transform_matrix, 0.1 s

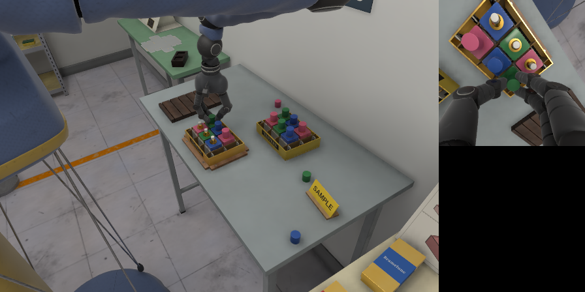R 646 -38 89, -3 6 -100, -49 87 7, 11, tips 0 -18 176, 15 15 178, -15 15 177. Base. Camera 39 -762 748, 50 58 -65, 71 -70 -8
matrix: -0.874 -0.486 -0.032 0.646 -0.487 0.872 0.057 -0.038 0.001 0.065 -0.998 0.089; gripper: 0.011; thumb: 0.000 -0.018 0.176; index: 0.015 0.015 0.178; middle: -0.015 0.015 0.177
base: 0.000 0.000 0.000

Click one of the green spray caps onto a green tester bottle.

matrix: -0.874 -0.485 -0.033 0.646 -0.486 0.872 0.056 -0.038 0.002 0.065 -0.998 0.079; gripper: 0.000; thumb: 0.000 0.004 0.166; index: 0.015 -0.003 0.171; middle: -0.015 -0.002 0.170
